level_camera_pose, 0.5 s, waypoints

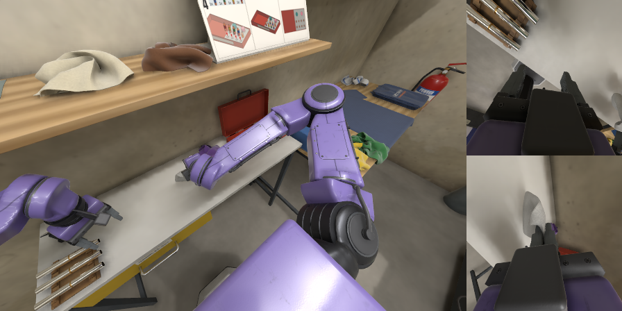R -160 467 357, -45 68 58, -42 -73 53, 7. L -377 486 143, 0 100 0, 37 0 93, 74. Base. Head -38 48. Camera 617, 0 74 67, 100 0 0
R460617339455568558458427553007 L406621286500600500537500593074 B500500500 E500500

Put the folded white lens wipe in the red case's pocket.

R491613382463580547451440563005 L406622286
